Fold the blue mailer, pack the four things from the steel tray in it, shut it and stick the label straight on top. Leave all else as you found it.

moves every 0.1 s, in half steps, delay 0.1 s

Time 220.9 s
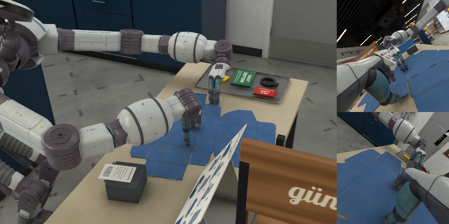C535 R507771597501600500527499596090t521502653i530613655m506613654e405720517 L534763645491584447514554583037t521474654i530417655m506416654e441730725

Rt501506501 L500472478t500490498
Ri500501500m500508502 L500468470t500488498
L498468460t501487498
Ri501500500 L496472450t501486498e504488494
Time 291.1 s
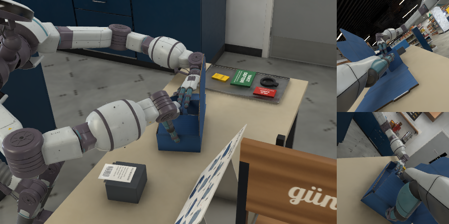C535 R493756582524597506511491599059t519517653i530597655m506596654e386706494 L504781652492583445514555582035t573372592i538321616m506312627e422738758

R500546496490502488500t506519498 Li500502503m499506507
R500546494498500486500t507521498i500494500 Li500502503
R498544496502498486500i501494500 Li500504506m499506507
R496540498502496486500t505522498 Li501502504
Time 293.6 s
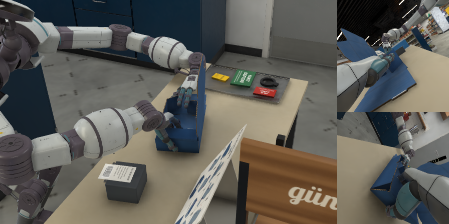C535 R491766579543590498513496599052t522523653i530597654m506596654e378706488 L504781652492584446515555582037t573372592i538321616m506309624e422738758

Rt501505500i501490500 Li500502503
hold
Rt501505500 Li500504505
Li500504505m499507508
R500514492t501504500
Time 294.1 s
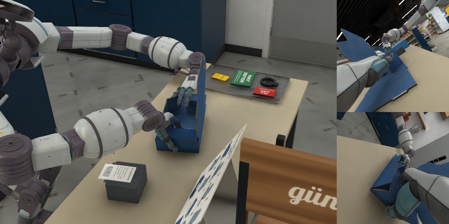C535 R491766579543590498513496599053t522522653i530596655m506596654e378707488 L504781652492584446515555582036t572372592i538321618m506310626e422738758

R500510492
hold
Rt500504500
hold
Rt499503500
hold
hold
Ri501492500 Li500501501
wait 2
R500508492t499503499i500492500 Li501500500
R500506492
hold
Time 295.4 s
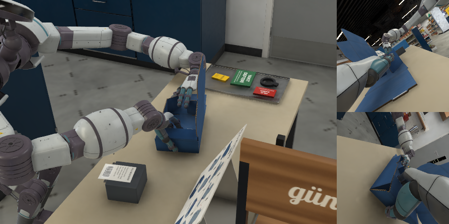C535 R491766579543590498513495599054t522521653i530595655m506596654e378707488 L504781652492583446515555582035t572372592i537323620m507310626e422738758

Rt498504500i500494500 Lm497508508
hold
hold
Ri501495499
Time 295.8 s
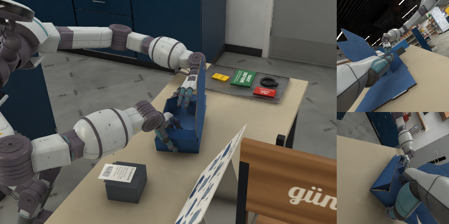C535 R491766579543590499513495599055t522520653i529594655m506596654e377707488 L504781652492584446515555582035t572372592i538323620m506311626e422738758

hold
Ri501496499
Ri501497500 Li499500500
hold
Ri501498500
hold
R502506498496496500500i500498500 Lm498506507
R502506502488498500500 Li501500501
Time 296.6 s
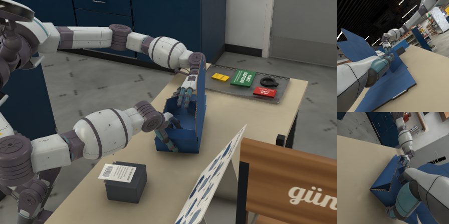C535 R491766579544590499513495599054t521521653i530595654m506596654e377707488 L504781652492584446515555582035t572372592i537323619m506311626e422738758

R502506506482498502500i500498501 Lm498506507
R502506508478498502500 Lm498506507
R504508510476498504500e530464524 Li500503503
R504508512474498504500 Li500504504
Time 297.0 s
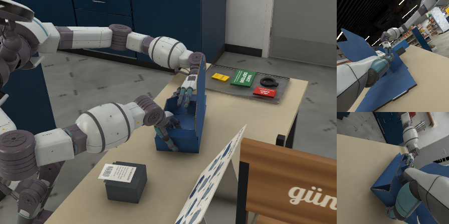C535 R491767579543590489512506599056t521520653i530596655m506596654e380704490 L504781652491583446515555582036t572372592i538321618m506311626e422738758

R504508512476498504500i501496500
R504508512476498504500 Li501500500
R504506510482500502500 Li501499498
R502504506490500502500 Li501499498
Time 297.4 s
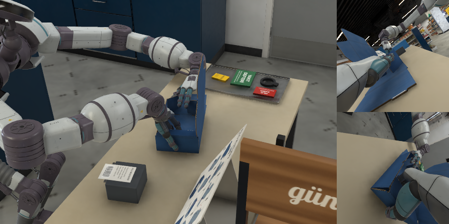C535 R492767581541588476511521597056t521519653i530595655m506596654e386697495 L505781652492583445515555582035t572372592i538324621m506310625e422738758

L502494500
R504508500494500502500t499506500 L502454502i500500501
L502418496510498498500i500501502e508448514
Ri501498500 L500398482516496492500i499500500m500499499e510434514
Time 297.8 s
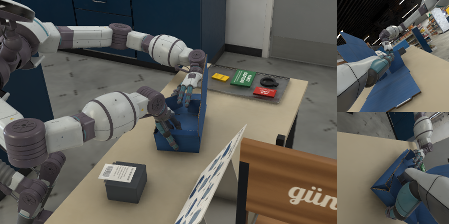C535 R492768581541588475511522597054t521520653i530594655m506596654e387697496 L505775653491584447514554583032t572372592i538323619m504316632e422737758

Rt499505500 L498396460520496486500m502495495e516430504
Ri501500500 L496404446524496484500i500499499m502495494e520430494
L498408438526496482500e524424486
L496410436526496480500e526422480
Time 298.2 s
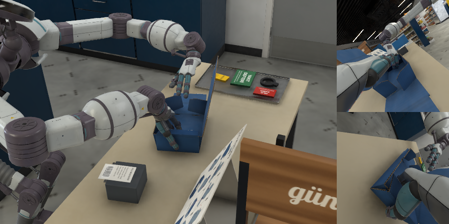C535 R492767581541588474511523597054t521521653i530595654m506596654e387696496 L505756645501592460516540590035t572372592i538323619m506312627e425723760

L496410436526494480500m500499499e528422472
Ri500500501 L496410438526494480500e528420466
Rt499503500 L498430450520496484500e524434466
L498464474510498490500
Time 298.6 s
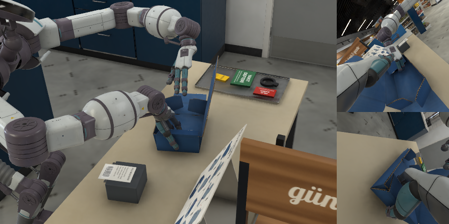C535 R492767581541588474511524597054t521521653i530595654m506596654e387696496 L504738633515596477517520597035t572372592i538323619m506310626e430707754

L502492496
L502502504500500500500
Ri500501501 L502502500
hold
